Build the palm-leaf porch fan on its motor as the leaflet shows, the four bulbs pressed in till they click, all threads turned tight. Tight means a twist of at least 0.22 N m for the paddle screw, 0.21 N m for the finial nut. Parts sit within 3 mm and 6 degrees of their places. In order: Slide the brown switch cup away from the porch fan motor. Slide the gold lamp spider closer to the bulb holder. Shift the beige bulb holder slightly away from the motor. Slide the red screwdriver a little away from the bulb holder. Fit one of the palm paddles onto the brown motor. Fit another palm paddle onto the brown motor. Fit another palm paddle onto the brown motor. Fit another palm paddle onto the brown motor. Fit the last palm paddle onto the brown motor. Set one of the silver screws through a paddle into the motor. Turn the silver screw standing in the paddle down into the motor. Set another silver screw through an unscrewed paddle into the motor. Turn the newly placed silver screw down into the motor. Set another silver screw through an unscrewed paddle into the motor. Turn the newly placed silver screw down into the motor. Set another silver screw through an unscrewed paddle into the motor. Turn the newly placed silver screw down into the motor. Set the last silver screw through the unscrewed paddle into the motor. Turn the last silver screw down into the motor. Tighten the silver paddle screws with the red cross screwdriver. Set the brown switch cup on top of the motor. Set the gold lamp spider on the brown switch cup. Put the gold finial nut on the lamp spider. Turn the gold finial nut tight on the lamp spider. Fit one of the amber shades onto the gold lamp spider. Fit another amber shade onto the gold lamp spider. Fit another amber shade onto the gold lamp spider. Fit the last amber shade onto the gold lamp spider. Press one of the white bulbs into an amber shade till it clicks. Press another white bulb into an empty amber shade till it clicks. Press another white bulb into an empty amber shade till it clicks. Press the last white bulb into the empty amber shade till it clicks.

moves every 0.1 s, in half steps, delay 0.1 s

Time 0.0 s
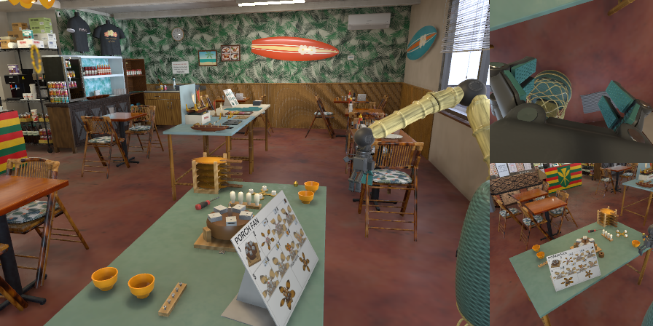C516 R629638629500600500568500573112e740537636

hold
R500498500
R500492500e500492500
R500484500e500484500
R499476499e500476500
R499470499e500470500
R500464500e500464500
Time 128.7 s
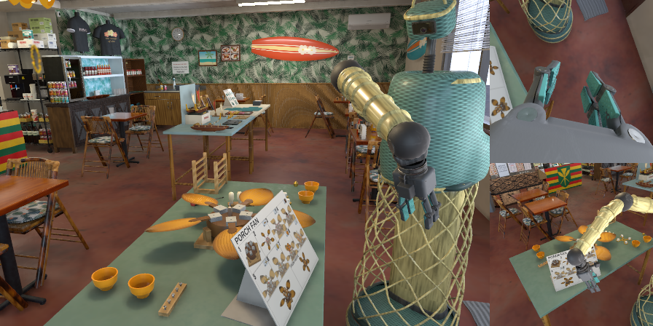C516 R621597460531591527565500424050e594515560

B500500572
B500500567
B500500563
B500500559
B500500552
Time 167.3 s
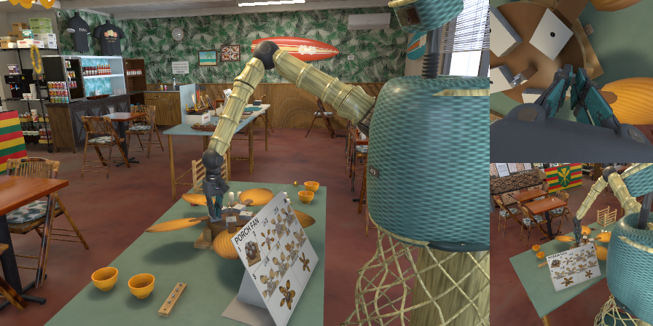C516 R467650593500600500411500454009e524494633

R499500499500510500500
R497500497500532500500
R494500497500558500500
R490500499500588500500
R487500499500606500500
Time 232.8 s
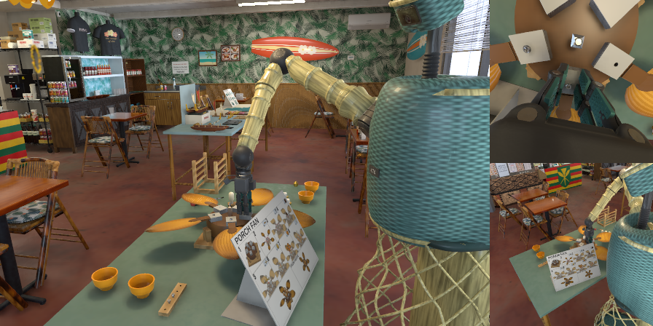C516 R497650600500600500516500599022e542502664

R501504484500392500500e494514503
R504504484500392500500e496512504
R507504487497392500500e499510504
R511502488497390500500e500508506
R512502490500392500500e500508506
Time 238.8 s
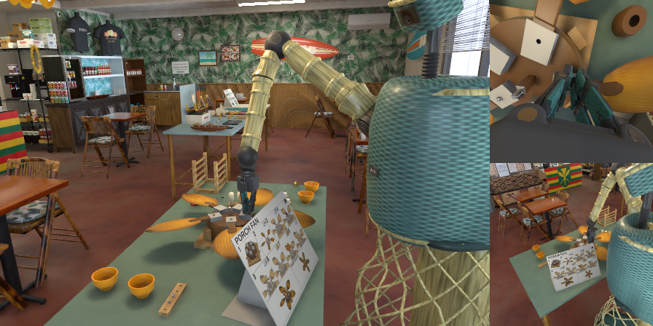C516 R502650603500600500592500461010e536484642

hold
hold
R500502500500496500500
R497502500500474500500
R493502502500450500500e508520532
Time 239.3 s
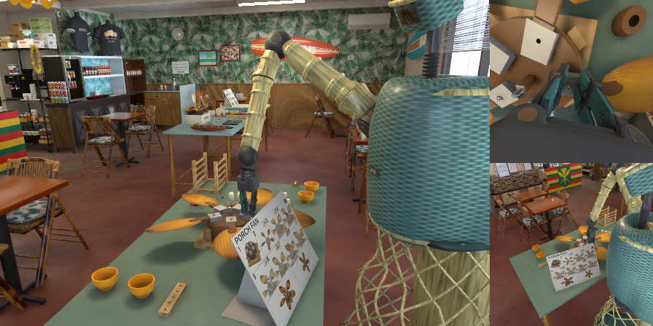C516 R502650603500600500593500464021e537485643

R490502502500424500500
R487502499500406500500e513532545
R487502496500400500500e511532543
R487502493499398499500e508532538
R488502492499398499500e505530532
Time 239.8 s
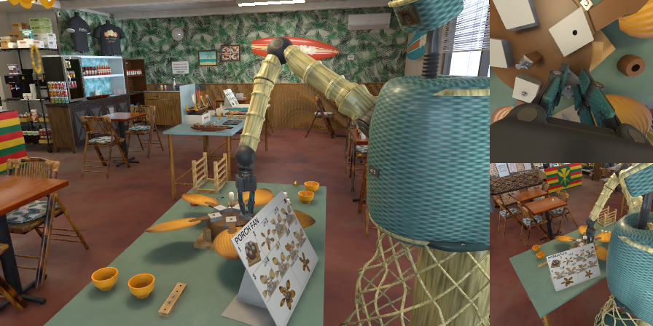C516 R499650603500600500591500541021e540492653

R491502489499398501500e504526525
R492504488499398501500e501524520
R495502487500396500500e501524517
R495502487500396500500e499522516
R498504485499396501500e498518511
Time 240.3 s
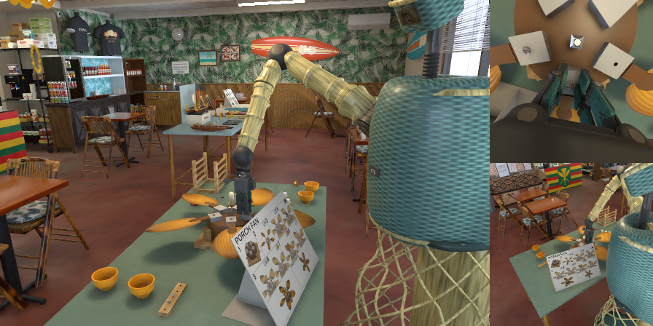C516 R497650600500600500517500598021e541498659

R501504484500394500500e497516509
R504502484500392500500e500516511
R507502487499394499500e502512510
R510502490499394499500e502508510
R512504490497394500500e502510507
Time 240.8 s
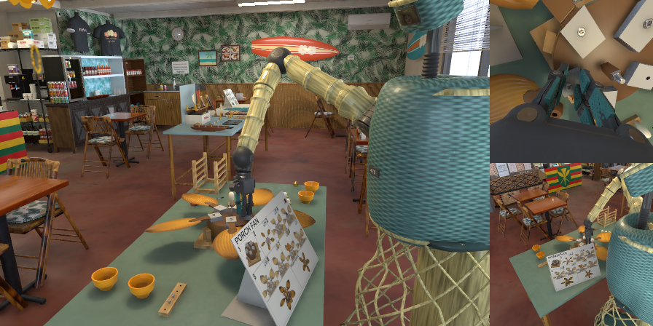C516 R498650597500600501427500568022e541501661

R512504492499394501500e503506508
R514502494500392500500e503506508
R513502498500394500500e505506510
R514502502500394500500e509506511
R514502505499396499500e509504511
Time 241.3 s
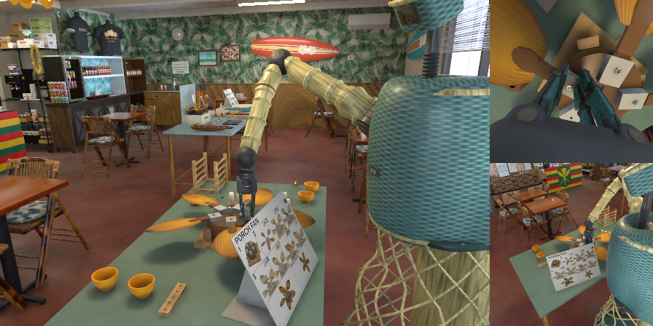C516 R501650596500600501403500474021e542502663

R512502508500400500500e509504511
R510502510500398500500e509502511
R507502510500398500500e510502510
R505502510500410500500e507502507
R502502510500428500500e506502505
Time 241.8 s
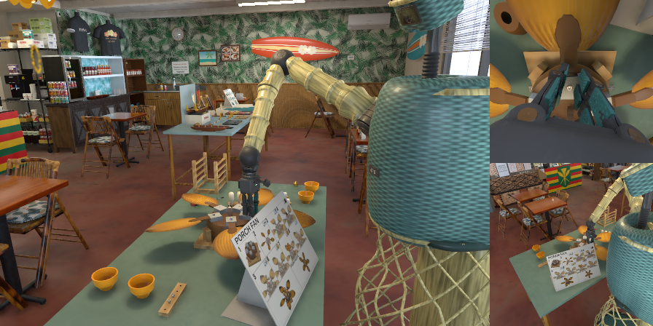C516 R504650598500600500465500406021e545502666

R500502506500452500500e503502506
R499502501500478500500
R499502499500496500478
hold
hold
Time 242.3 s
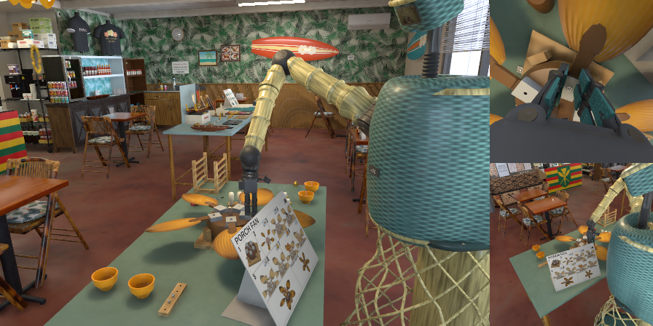C516 R504650599500600500494500400012e545502667

R499502501500500500500
hold
hold
R499502499500514500500
R498502496500536500500
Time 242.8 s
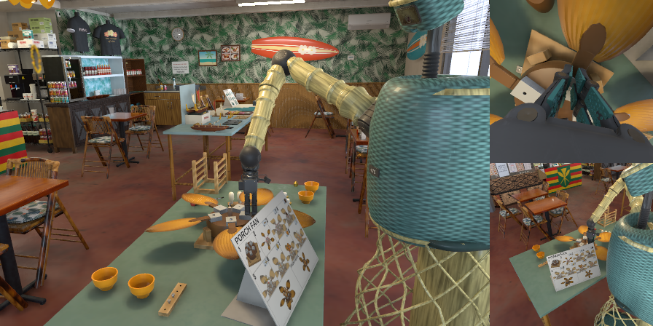C516 R504650599500600500493500400009e545502667

R496502493500562500500e493500493
R494502492501586499500e493502496
R493502490501598499500e490502490
R490502493500602500500e490500490
R490502496500602500500e491500492
